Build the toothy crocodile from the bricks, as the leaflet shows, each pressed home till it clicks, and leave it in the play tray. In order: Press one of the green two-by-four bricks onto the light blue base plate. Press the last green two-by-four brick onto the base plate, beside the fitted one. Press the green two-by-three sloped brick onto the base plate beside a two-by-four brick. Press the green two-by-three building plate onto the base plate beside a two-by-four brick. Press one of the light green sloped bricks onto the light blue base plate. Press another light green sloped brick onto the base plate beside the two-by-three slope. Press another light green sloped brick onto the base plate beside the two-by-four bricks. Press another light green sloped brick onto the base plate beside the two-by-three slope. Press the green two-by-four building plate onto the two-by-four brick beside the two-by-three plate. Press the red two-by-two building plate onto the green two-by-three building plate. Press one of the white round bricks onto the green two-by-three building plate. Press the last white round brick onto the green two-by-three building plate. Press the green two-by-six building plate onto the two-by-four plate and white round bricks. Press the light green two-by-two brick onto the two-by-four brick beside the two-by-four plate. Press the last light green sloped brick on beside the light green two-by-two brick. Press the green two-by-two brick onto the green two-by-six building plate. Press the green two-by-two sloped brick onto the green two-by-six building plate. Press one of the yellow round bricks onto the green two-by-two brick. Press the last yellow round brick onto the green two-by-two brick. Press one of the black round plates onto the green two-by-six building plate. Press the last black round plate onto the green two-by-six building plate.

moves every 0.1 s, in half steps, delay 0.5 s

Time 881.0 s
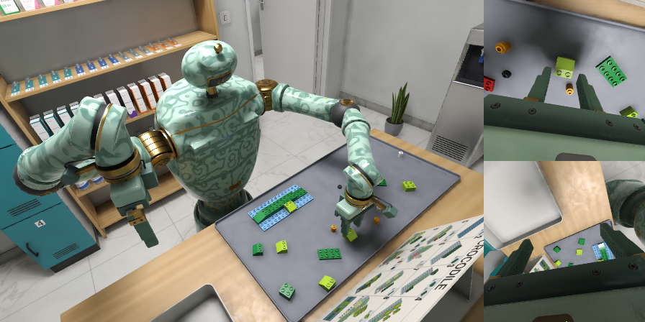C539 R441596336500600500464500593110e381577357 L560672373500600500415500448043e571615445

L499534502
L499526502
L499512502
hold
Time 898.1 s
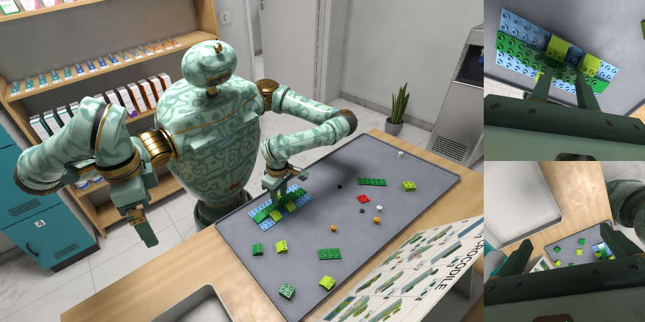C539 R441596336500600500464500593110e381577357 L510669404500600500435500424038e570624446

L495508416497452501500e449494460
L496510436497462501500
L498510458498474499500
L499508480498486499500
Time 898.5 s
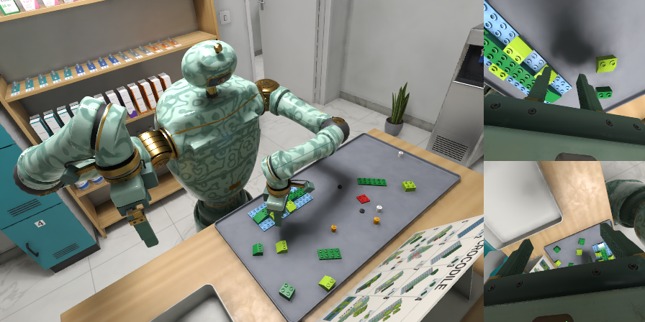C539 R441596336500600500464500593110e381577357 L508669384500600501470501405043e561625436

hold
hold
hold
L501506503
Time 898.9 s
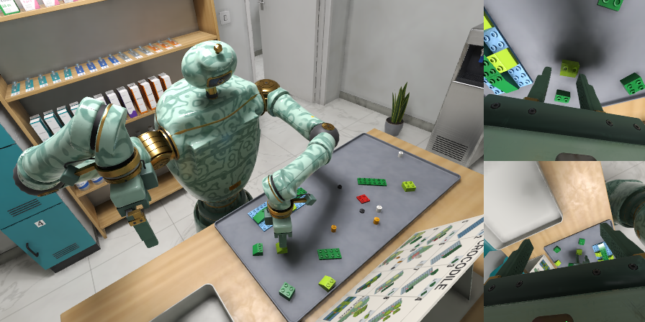C539 R441596336500600500464500593110e381577357 L507671368500600501501501400043e550624428

L500514504500502500500
L501526503
L499534502
L499528502e501508503
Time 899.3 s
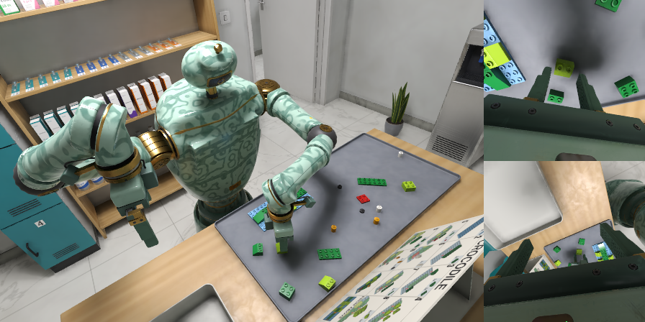C539 R441596336500600500464500593110e381577357 L507672366500600500505500400043e548624426

L500512500e503496502
Le503496502
hold
L499500502500500500460
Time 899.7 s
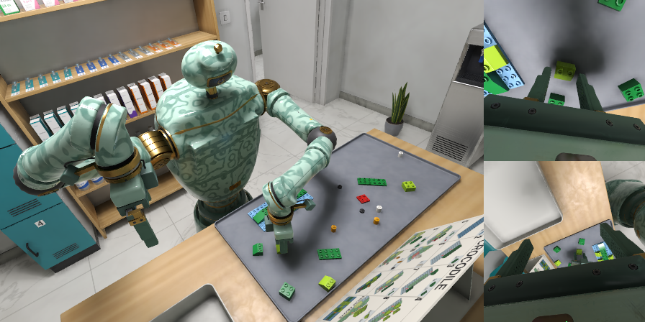C539 R441596336500600500464500593110e381577357 L507676367500600501504501400043e548626427

L499500502500500500460
L499498502500500500466
hold
hold
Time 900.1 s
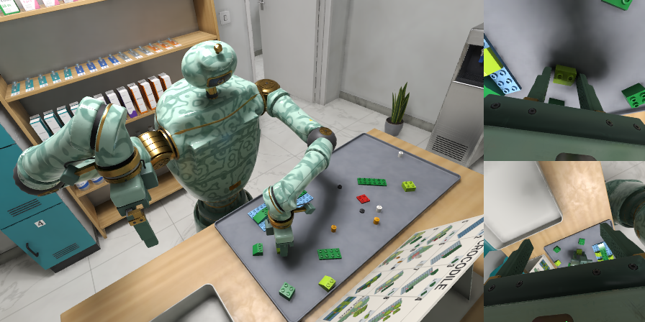C539 R441596336500600500464500593110e381577357 L507679367500600500504500400043e548627427

hold
L500478500
L500458504500504500500
L493450526500522500500
L485456552500540500500
L479468577500554500500
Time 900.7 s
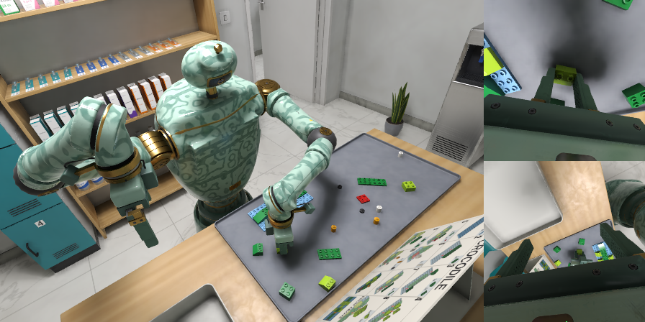C539 R441596336500600500464500593110e381577357 L507679367500600501504501400031e548627427

L476480592500562500500
L475488598502564501500
L474492600502564501500
L474498600502564501500
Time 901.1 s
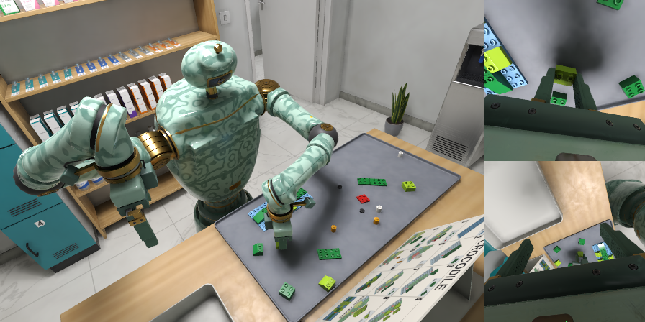C539 R441596336500600500464500593110e381577357 L506672369500600500498500400031e550623427

L473504597503564499500
L479508581503554499500
L484512561502542501500
L490516534502524501500
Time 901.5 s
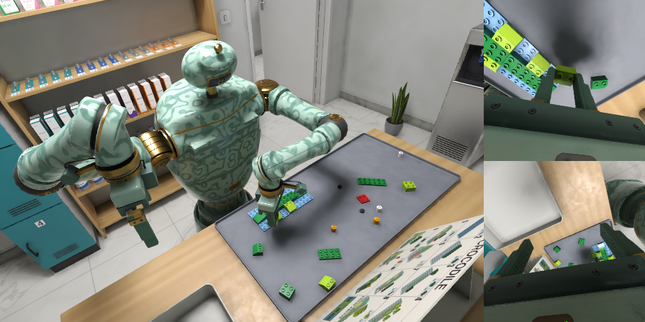C539 R441596336500600500464500593110e381577357 L502667386500600499457499410031e558619433

L496518514
L498522503
L499526502
L500520500
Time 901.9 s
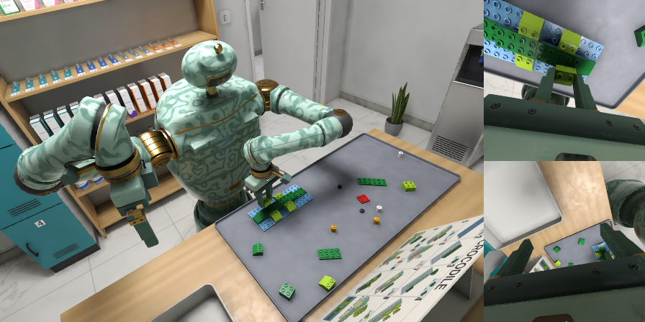C539 R441596336500600500464500593110e381577357 L497668405500600499423500437031e563618437

hold
hold
hold
hold
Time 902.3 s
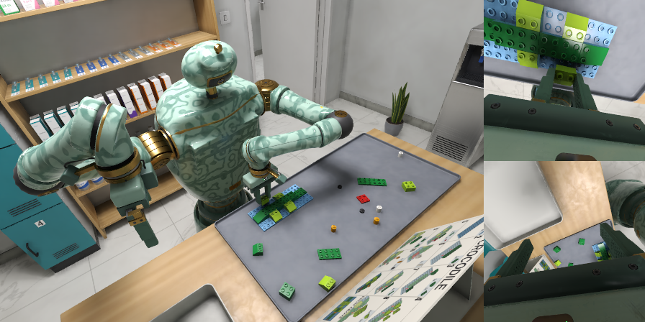C539 R441596336500600500464500593110e381577357 L496672410500600500416500445031e564620437

L503504495
L505510492
L504510493
L501508498498500499500
L500504500
L499504502
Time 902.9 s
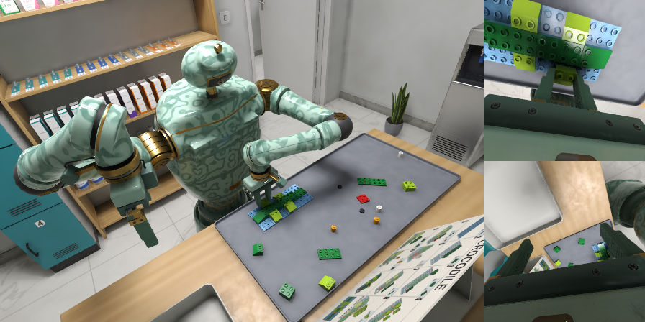C539 R441596336500600500464500593110e381577357 L496674410500600500416500445031e564622438

L500510500
L500516500
L500520500
L500522500
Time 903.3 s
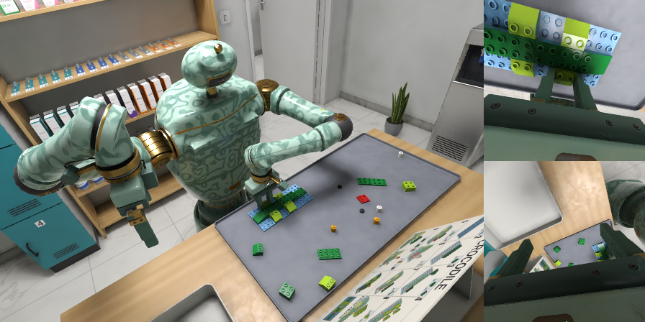C539 R441596336500600500464500593110e381577357 L497676408500600500417500445031e564623438

hold
L500520500
L500510500
L500500500
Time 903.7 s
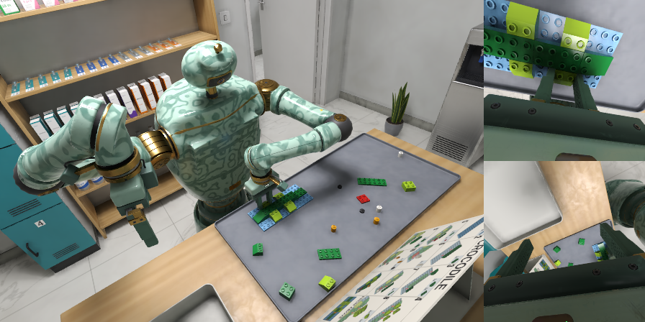C539 R441596336500600500464500593110e381577357 L497678408500600499416500445031e564624438

L499498502
hold
L499498502
hold
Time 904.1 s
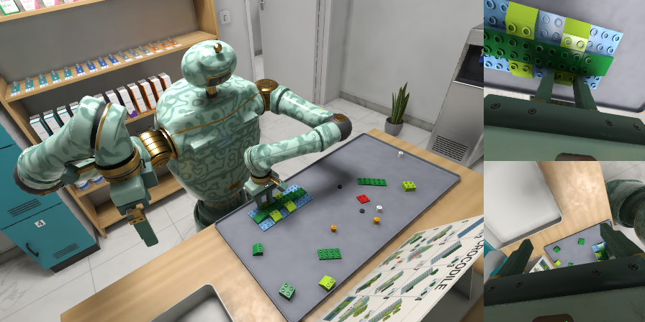C539 R441596336500600500464500593110e381577357 L497678408501600500416500445031e563623438

L500498500500500500510
L500498500500500500507
hold
hold
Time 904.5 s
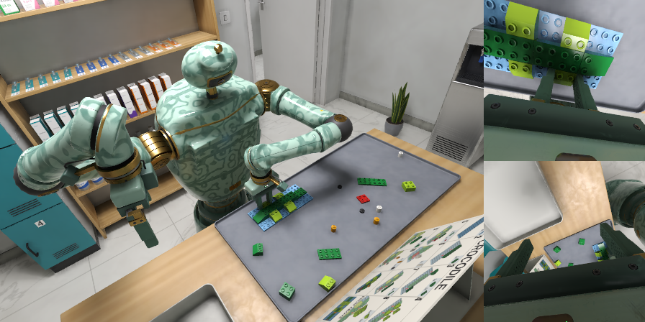C539 R441596336500600500464500593110e381577357 L497678408501600499416500445031e564623438

L499496502
L499478502
L504460498500504500500
L516464482500524500500
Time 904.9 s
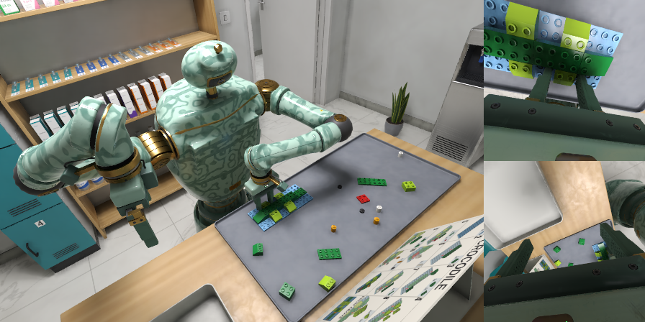C539 R441596336500600500464500593110e381577357 L497677408500600500416500445038e564623438

L532476466500546500500
L543486452500562500500
L549490446500570500500
L551494443500574500500
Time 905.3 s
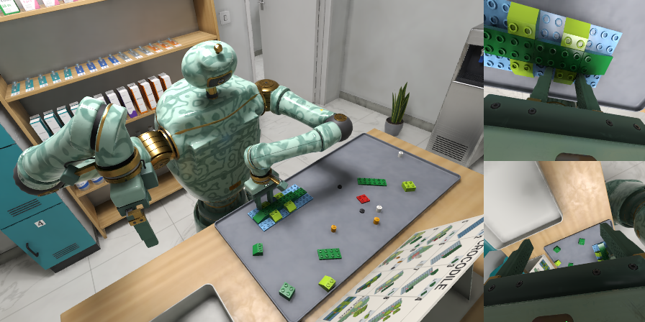C539 R441596336500600500464500593110e381577357 L497676408500600500417500445038e564622438

L552496441500574500493
L552498441500574500500
L553498444497574501500
L553500444497574501500e497488498
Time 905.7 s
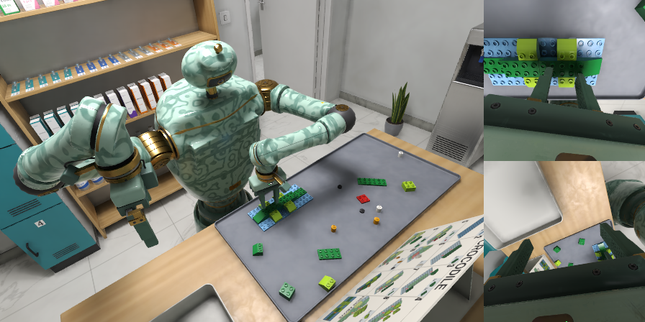C539 R441596336500600500464500593110e381577357 L503670402500600500404500471038e565614439

L551500443498574499500e491492492
L551502443500574500500
L551502443500574500500
L551504443498574499500
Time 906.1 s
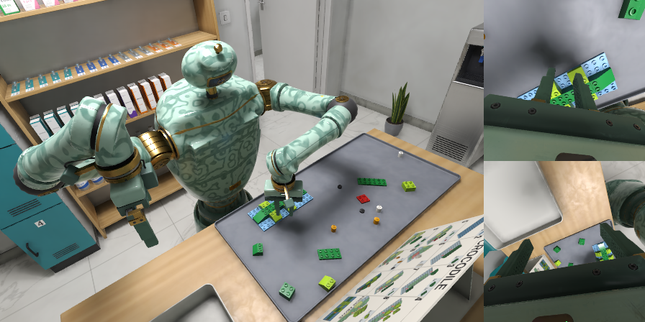C539 R441596336500600500464500593110e381577357 L514669389500600500403500524031e566608440

L551506443498574499500
L549510446500570500500
L544512450499566502500
L531514463497552501500
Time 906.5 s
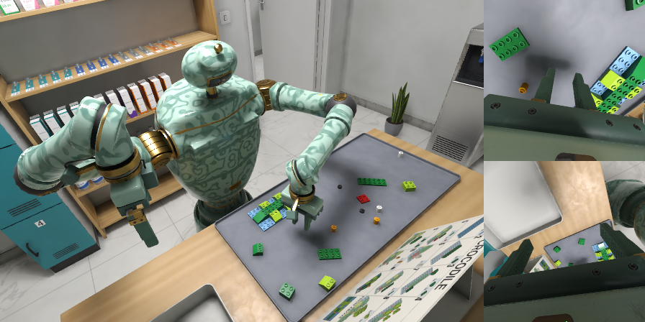C539 R441596336500600500464500593110e381577357 L525669377500600500429500571031e564606438

L520514480498534499500
L508508491498518499500
hold
hold
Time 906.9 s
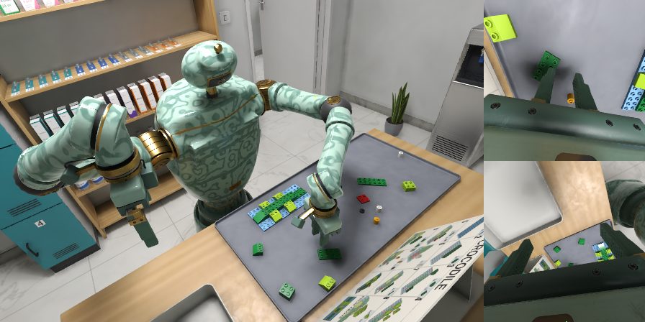C539 R441596336500600500464500593110e381577357 L536671364500600501474499597031e558605433

hold
hold
L499512502
L499526502
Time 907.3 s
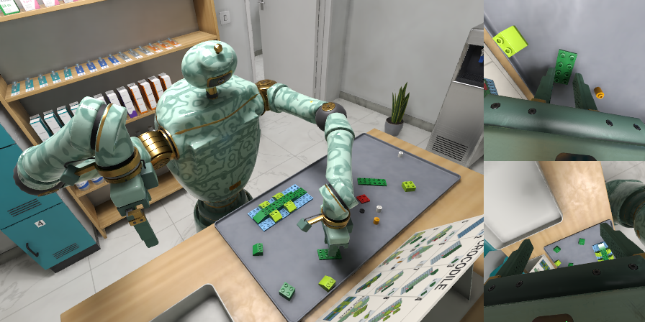C539 R441596336500600500464500593110e381577357 L541673359500600500502500600031e555607430

L501528503
L500520500
L499514502
hold
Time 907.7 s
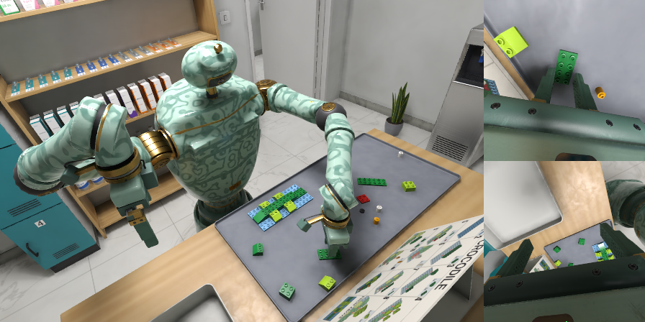C539 R441596336500600500464500593110e381577357 L540673359500600500502500600031e555607430

hold
L500500500
L500500500500500500470
hold
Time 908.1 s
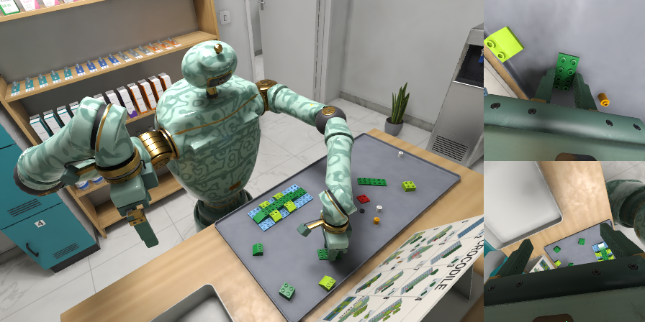C539 R441596336500600500464500593110e381577357 L540679359500600500502500600031e555610430

hold
hold
hold
hold
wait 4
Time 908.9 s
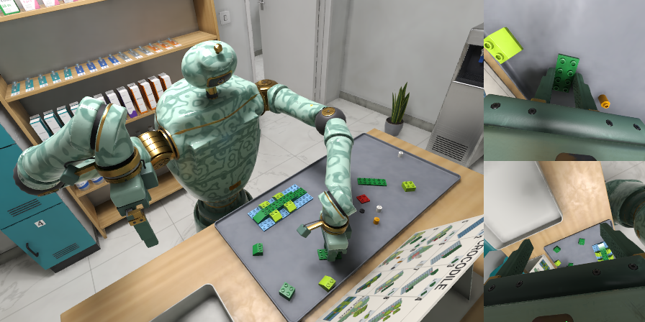C539 R441596336500600500464500593110e381577357 L540679359500600500502500600031e554611429

L499478502
L498458506500498500500
L488450530500490500500
L474456559500480500500
L462466585502472501500
L458478599502468501500
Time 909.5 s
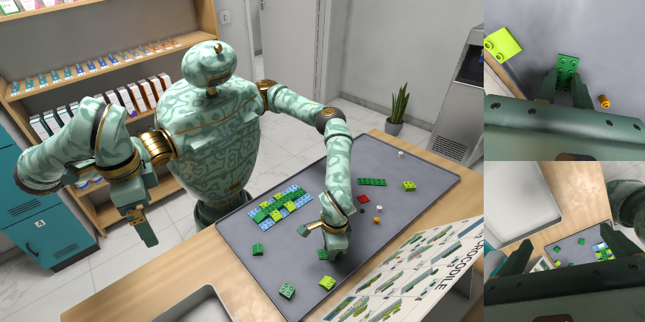C539 R441596336500600500464500593110e381577357 L540679359500600500502500600025e554611429

L455486607502468501500e551494557
L452492607502468501500
L452496607503468499500
L453500606503468499500
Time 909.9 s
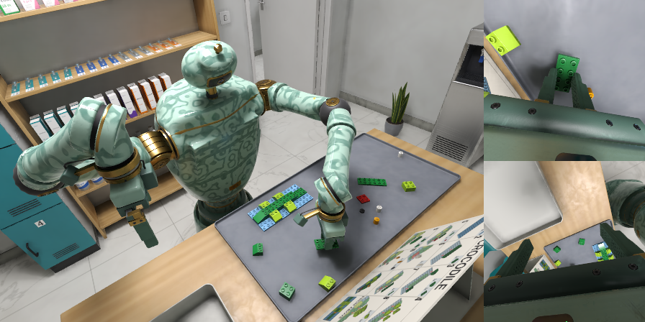C539 R441596336500600500464500593110e381577357 L538671365500600499495501600025e560604434

L454502604503468502500
L460506595503470502500
L470510573502476501500
L480512546500484500500
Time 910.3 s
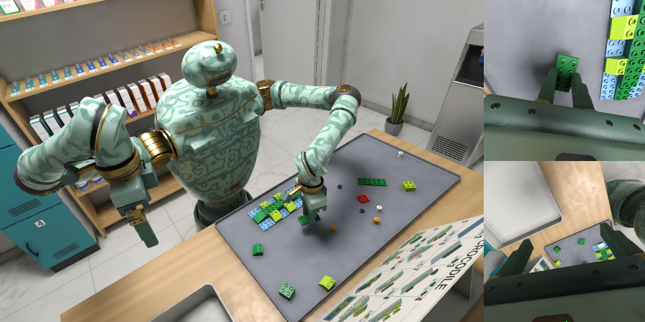C539 R441596336500600500464500593110e381577357 L529667386500600499472501596025e571602446

L488508523
hold
L499500502502500501500
hold
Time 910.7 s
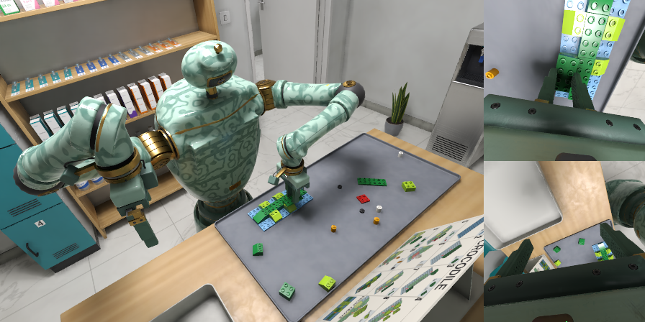C539 R441596336500600500464500593110e381577357 L520668407500600500451500587025e576603453

hold
hold
hold
L499506502498498499500
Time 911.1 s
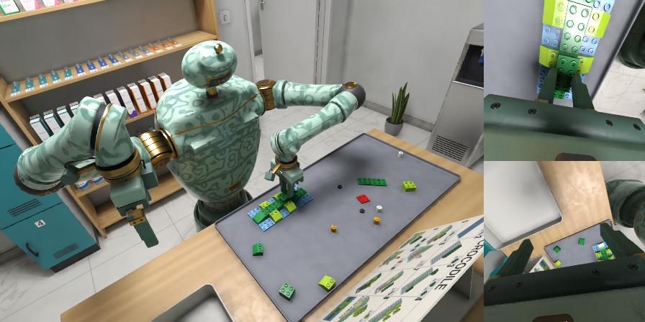C539 R441596336500600500464500593110e381577357 L517670413500600500445500584025e577605455

L499512502
L499512502
L500508500
L502506501
L502506501
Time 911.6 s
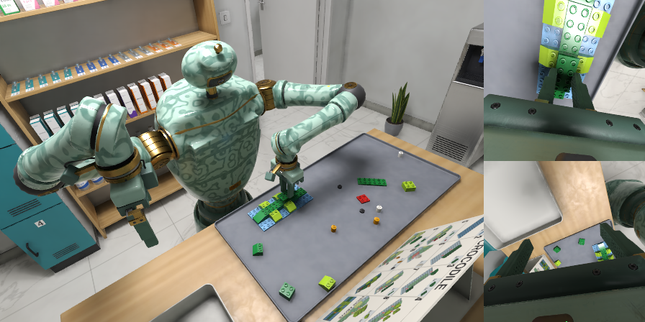C539 R441596336500600500464500593110e381577357 L518670413500600500445500584025e577605455

L499510502
L499518502
L499524502
L499528502
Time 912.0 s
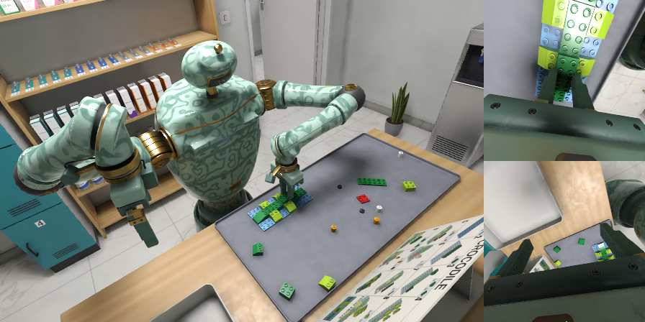C539 R441596336500600500464500593110e381577357 L517672413500600500445500583025e577606455

hold
hold
L499512502
L499500502
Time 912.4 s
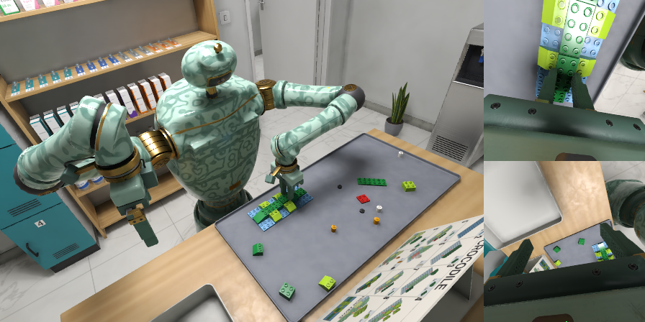C539 R441596336500600500464500593110e381577357 L518673413500600499445501583025e577607455

L499498502
hold
hold
hold
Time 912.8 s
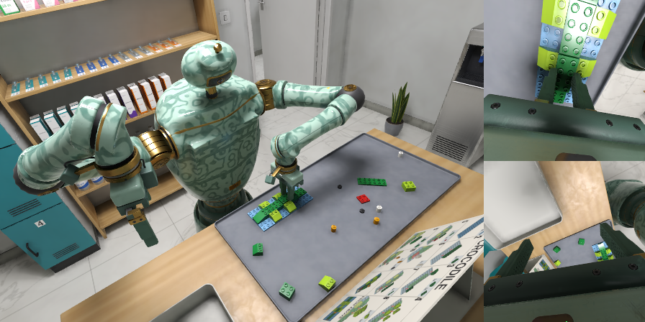C539 R441596336500600500464500593110e382577357 L518673413500600499445501583025e577607454

L500498500500500500510
hold
hold
hold
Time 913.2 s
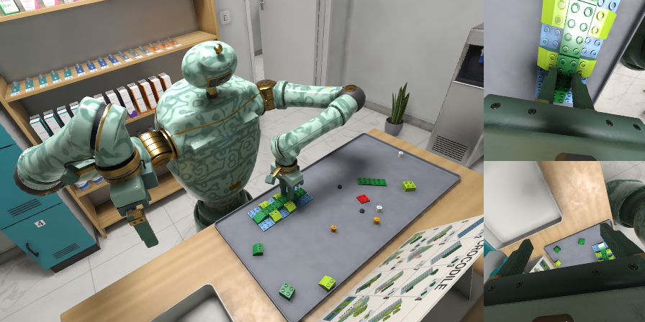C539 R441596336500600500464500593110e381577357 L517673413500600499445501583025e577607454

L499496502
L499478502
L506462502
L534466498500504500500
L566482497500508500500
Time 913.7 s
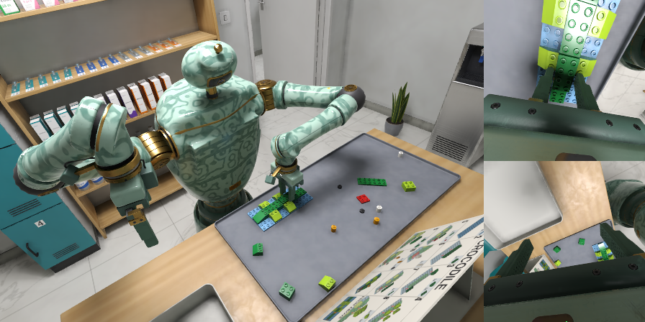C539 R441596336500600500464500593110e381577357 L518673413500600499445501583035e577607454

L589492495500512500500
L599498495500514500500
L601500494500514500500
L603502495500514500496
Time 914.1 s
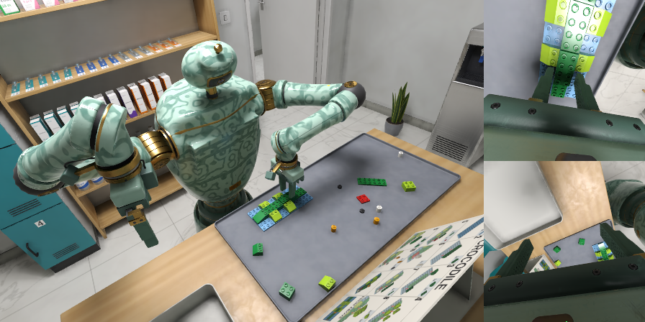C539 R441596336500600500464500593110e381577357 L519668413500600499445501584035e577604455

L604504493500514500500
L603506495501514498500
L601508494499514497500
L601510494499514497500
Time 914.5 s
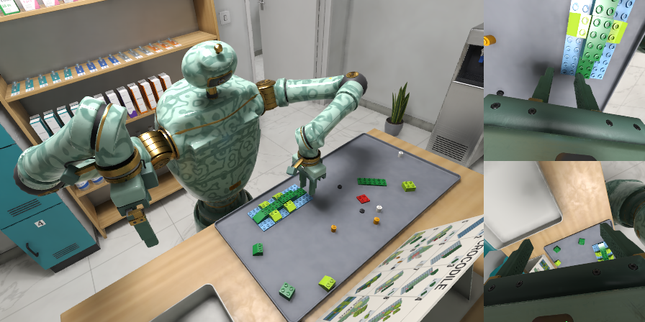C539 R441596336500600500464500593110e381577357 L538667412500600499453500588035e582602467

L597514494500514500500
L587520494500514500500
L562524497501510498500
L537522498499506497500
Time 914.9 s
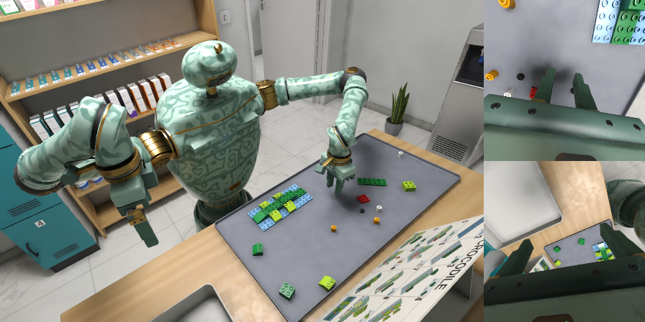C539 R441596336500600500464500593110e381577357 L560668410499600500462500592031e585602477

L516512498
L504504500
hold
hold
